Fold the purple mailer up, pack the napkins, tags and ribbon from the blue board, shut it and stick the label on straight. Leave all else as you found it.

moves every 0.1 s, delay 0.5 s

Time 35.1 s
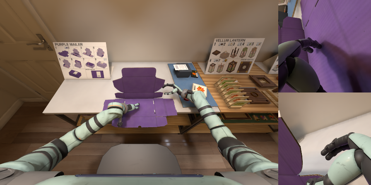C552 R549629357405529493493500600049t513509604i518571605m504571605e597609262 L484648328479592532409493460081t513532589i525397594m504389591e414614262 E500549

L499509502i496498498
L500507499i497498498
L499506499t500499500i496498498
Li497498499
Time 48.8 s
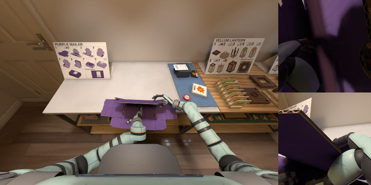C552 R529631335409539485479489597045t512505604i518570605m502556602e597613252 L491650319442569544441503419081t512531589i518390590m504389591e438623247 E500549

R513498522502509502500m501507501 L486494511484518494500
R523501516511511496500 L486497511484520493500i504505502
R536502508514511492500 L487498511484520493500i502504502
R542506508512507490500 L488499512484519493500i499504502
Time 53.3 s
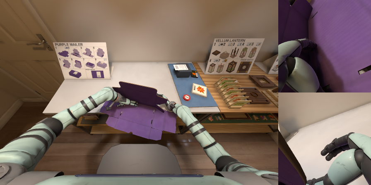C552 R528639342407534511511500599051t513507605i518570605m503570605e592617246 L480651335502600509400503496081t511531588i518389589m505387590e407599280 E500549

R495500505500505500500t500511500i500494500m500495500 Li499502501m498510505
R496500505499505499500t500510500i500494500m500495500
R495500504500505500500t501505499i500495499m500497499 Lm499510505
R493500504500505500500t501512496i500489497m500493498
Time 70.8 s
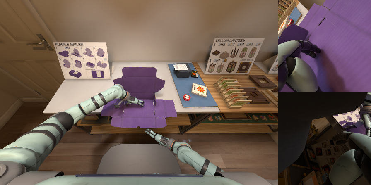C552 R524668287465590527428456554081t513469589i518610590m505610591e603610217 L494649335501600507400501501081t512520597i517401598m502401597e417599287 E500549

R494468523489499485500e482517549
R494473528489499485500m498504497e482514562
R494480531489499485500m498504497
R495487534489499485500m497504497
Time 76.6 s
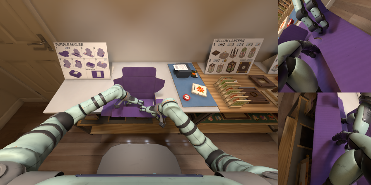C552 R519642313507600497416508553081t513469589i518610590m504611590e584619254 L494649336501600507400501501081t511520597i516401598m501401597e417599288 E500549

hold
hold
hold
hold
Rm497499502
hold
hold
hold
Rm496499503
R502509503495501495500
hold
hold
hold
hold
hold
hold
Rm496499504
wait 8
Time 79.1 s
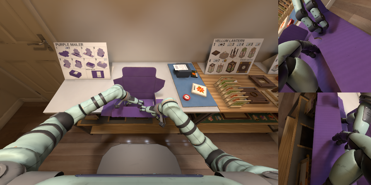C552 R519641313507600497416508553081t513469589i518610590m503611590e584619255 L494649336501600507400501501081t511520597i516401598m501400597e417599288 E500549

hold
hold
hold
hold
hold
hold
hold
hold
hold
hold
hold
Rm495498503
hold
hold
hold
hold
hold
hold
hold
Rm496499503
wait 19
R502500497496502496500e495501501
R503492490497502497500
R504491484499502501500m498497503
R506495479502502506500
R508501475505501509500m500498501
R509506474506501510500m501499500
R511507477503503508500m502501498
R513505480498504505500m502502497e508495466
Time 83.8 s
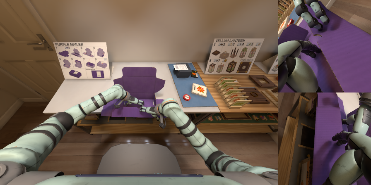C552 R520639309507600496416508554081t513469589i518610590m501611592e585619250 L494649335501600507400501501081t512520597i517401598m502400597e417599287 E500549

R514499483492505501500
R513495488489505497500m501501499
R508496494492503497500
Rm501500500
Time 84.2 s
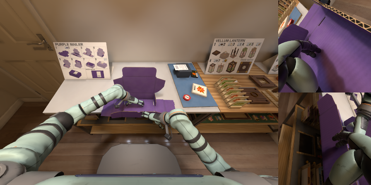C552 R522640299494600504418493556081t513469589i518610590m501609594e591619231 L494649336501600507400501501081t512520597i517401598m502400597e417599287 E500549

hold
hold
R506499502496505506500t500505505i500493506m500494505
R512498503493511511500t500510508i500488509m500488509
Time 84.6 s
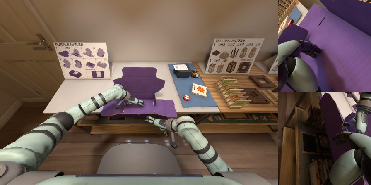C552 R528639292493600494422499562081t513469589i518610590m503611591e593617228 L494650336501600507400501501081t512520597i517401598m502400597e417599287 E500549

R515498503493512513500t500511508i500486509m500487509
R515498503493512513500t500509506i500485509m500487508
R514498503494512513500i500487507m500487506
R513499503494512513500t500504502i500490505m500488504e498497481
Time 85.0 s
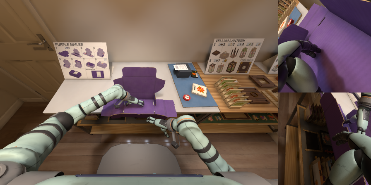C552 R528639291492599492423499563081t513469589i518610590m504611591e594617227 L494650336501600507400501501081t512520597i517401598m502400597e417599287 E500549

R512499503494513512500t500504502i500489503m500489503e495499481
R512500503494513512500t500506503i500491501m500491501e494498482
R511500503495513512500t500508504i500490501m500489501
R509500502496514511500t500508503i500488500m500488500
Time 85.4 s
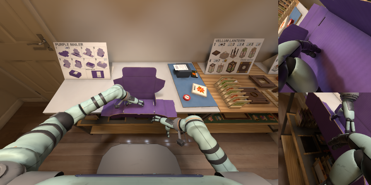C552 R533638292471594484436493577081t513480598i518594601m504596602e597614220 L494650336501600507400501501081t512520597i517401598m502400597e417599287 E500549

R507501502497515511500t500512503i500495500m500489500
R506501502497515511500t500511502i500496500m500495500
R506502502497515510500t500510501i500497500m500497500
R505502502497515510500t500512500
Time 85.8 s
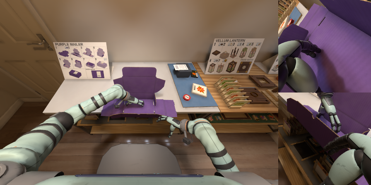C552 R538638293450585484454490588081t513486601i518581605m504583605e595613212 L494650336501600507400501501081t512520597i517401598m502400597e417599287 E500549

R505502502497516510500t500502500m500498500e475501482
R504502504498515509500t500511500i500491499m500495499e474501486
R502502513499509506500t500501500i500499500m500499500e485505501
R499502521t500502499i500501500m500501500
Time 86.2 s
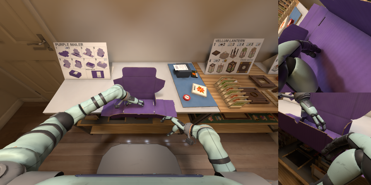C552 R540638294435576492474489596064t513496605i518574605m504572605e590613205 L494650336501600507400501501081t512520597i517401598m502400597e417599287 E500549

R499501525t500500499
R499499526
R496497525t500501500
R492497523
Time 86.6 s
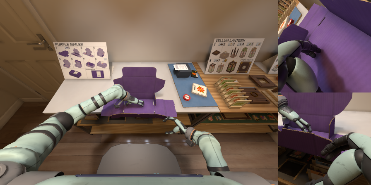C552 R542638296424564507501491600048t513507605i517567605m504568605e580614199 L494649336501600507400501501081t512520597i517401598m501400597e417599287 E500549

R487497521m500502500
R484498519
R482500513499499498500i501503500m499500500e499504517
R482503508498497496500m500499500e502503516
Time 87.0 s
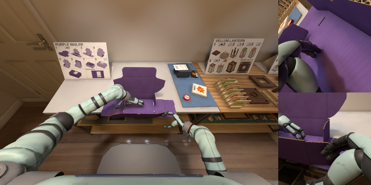C552 R541639307423564507501491600049t513508604i518570605m504569605e580618210 L494649336501600507400501501081t512520597i517401598m501400597e417599287 E500549

R482503507498493495500i501503500
R483501507498490495500
R491500505498493497500
R498500502
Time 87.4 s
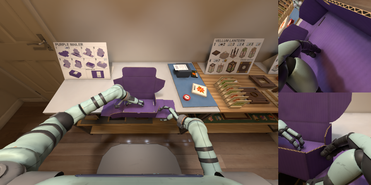C552 R535638315423564507501491600049t513508604i517568605m504571605e578621218 L494649336501600507400501501081t512520597i517401598m501400597e417599287 E500549

hold
hold
R498499500500497499500t500504500i500496500m500496500
R496499499500494499500t500510500i500490500m500491500
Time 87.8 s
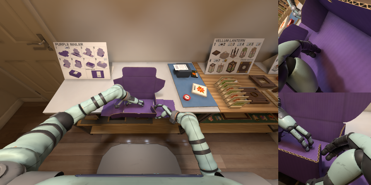C552 R528639317427569498491494599050t513508604i518571605m504570605e579622225 L494649335501600507400501501081t512520597i517401598m501400597e417599287 E500549

R496500498500494499500t500512500i500487500m500488500
R496500497499494499500t500511500i500488500m500488500
R496499497499494499500t500498500i500498500m500495500
R496499498500494499500t500499500i500499500m499500500
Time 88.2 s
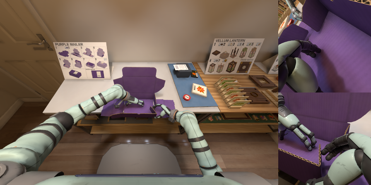C552 R527639317428569495489495599050t513508604i518572605m504570605e580622226 L494649335501600507400501501081t512520597i517401598m502400597e417599287 E500549

R496500498500494499500t501503499i500498499m500501499
R496500498500494499500t500507499i500496499m500500499
hold
Rt500505499i500496500m500498500
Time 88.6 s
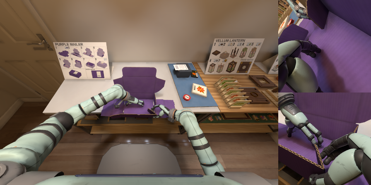C552 R525639315431571488478496598028t513518605i518560605m504557605e583621230 L494649335501600507400501501081t512520597i517401598m502400597e417599287 E500549

Rt501505499i500496500m500497500
hold
Rt501505499i500496499m500498500
Rt500505499i500496499m500498500
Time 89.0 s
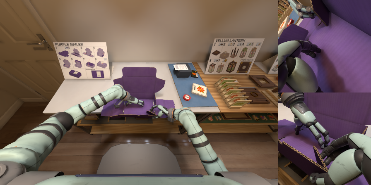C552 R523639314433572483471496596025t513520604i518558605m503557604e585621232 L494649335501600507400501501081t512520597i517401598m502400597e417599287 E500549

Rt500503500i500497500m500499500
Rt500502500i500499500
Ri500499500
Rt500503500i500498500m500499501
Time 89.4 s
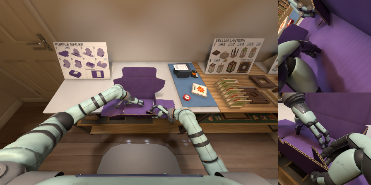C552 R523639314433572483471496596020t513522604i518556605m503555604e585621232 L494649335501600507400501501081t512520597i517401598m502400597e417599287 E500549

hold
Rm500499500
Rt501504499i500497499m500498499
hold
Rt500503500i500498500m500499500
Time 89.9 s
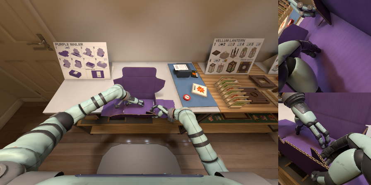C552 R523639314433572483471496596019t513523604i518555605m503553605e585621232 L494649335501600507400501501081t512520597i517401598m502400597e417599287 E500549

R502499502500502501500t500501500i500500501m500500501
R503499504500504501500t500499500i500501500m500502500
R503499505500505501500t500498500i500502500m500503500
R504498505500506501500t499498500i500503500m500503500
R505498505501506501500t499498500i500503500m500504500
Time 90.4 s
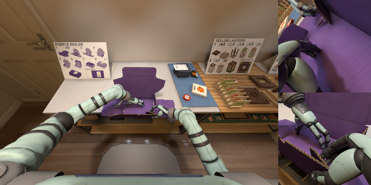C552 R523639314433572483471496596016t513524604i518553605m503552604e585621232 L494649335501600507400501501081t512520597i517401598m502400597e417599287 E500549

R504499505501505502500t499495500i500506500m500508501
R504499505500505502500t499489499i500513499m500513500
R504499504500506502500t499486499i500516499m500513500
R506499502501509503500t499487499i500515499
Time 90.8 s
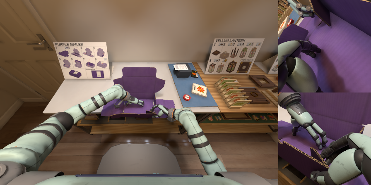C552 R524639316431571487477495597021t514521605i518555605m503553605e583621231 L494649335501600507400501501081t512520597i517401598m502400597e417599287 E500549

R508498499502512504500t500496500i500507500m500505500
R508498497502514504500t500502500i500499500e493498477
R510498496502513504500i500496500e503496479
R520497492504506500500i500496500e520491482
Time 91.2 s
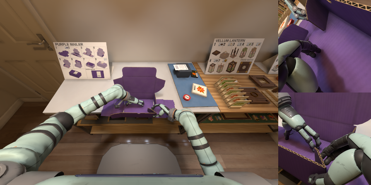C552 R526638318428569494486494599039t513513604i518565605m503563605e581622228 L494649335501600507400501501081t512520597i517401598m502400597e417599287 E500549

R529497489507499494500e532487484
R528499487511496489500e530485483
R523502485514494486500e524485480
R518504485516494485500e521485480
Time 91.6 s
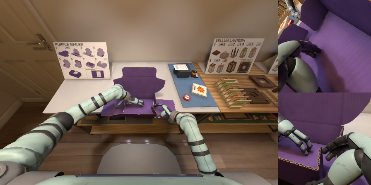C552 R529638318425565509505491600053t512506604i518574605m503570605e579621219 L494649336501600507400501501081t512520597i517401598m502400597e417599287 E500549

R514506485517494485500
R510507486518494487500
R508508488519494489500
R506510488520493490500
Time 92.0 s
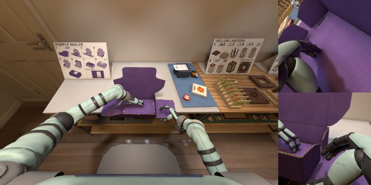C552 R540637312432572518502477597050t512508604i518571605m503570605e591615211 L494650336501600507400501501081t512520597i517401598m502400597e417599287 E500549

R504511488520494490500
R505511490520495490500
R505509491518494491500
R503504494511496495500
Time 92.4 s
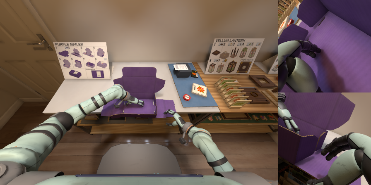C552 R545640307445578531487456589050t512508604i518571605m503570605e599609206 L494649335501600507400501501081t512520597i517401598m501400597e417599287 E500549

hold
hold
hold
hold
